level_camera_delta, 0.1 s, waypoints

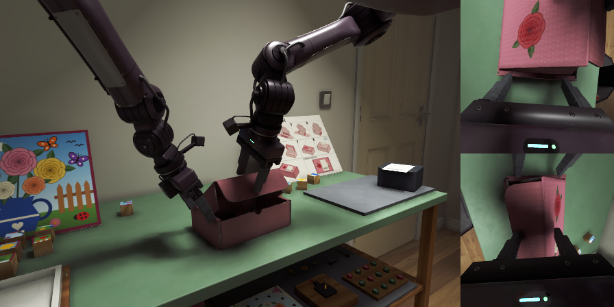R 40 173 638, -24 91 35, -50 -42 76, 61. L -82 244 621, 39 89 26, 54 1 -84, 90. Base. Camera 323, -1 17 99, 100 3 0

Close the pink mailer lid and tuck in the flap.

R496510505500500500499 L498508498500498502499 B500500500
